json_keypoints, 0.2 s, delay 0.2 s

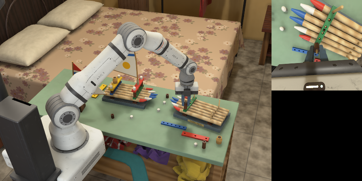R 583 -322 100, 0 1 -100, 44 -90 -1, 16. Camera -648 -779 1154, 69 42 -59, 48 -87 -6
{"arm": {"points": [584.0, -323.1, 220.1, 575.6, -306.3, 100.3, 591.3, -338.2, 100.0]}}

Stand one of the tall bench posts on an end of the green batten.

{"arm": {"points": [584.1, -323.0, 215.9, 579.4, -313.3, 95.9, 588.2, -331.3, 95.8]}}
